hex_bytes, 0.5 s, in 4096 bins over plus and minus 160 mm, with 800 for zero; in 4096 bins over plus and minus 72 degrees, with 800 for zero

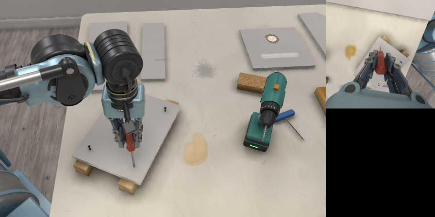R -83 646 450, 0 100 0, -100 0 2, 25. Camera 848, 0 77 64, 100 0 0

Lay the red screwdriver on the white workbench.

83569F633868817724FF5
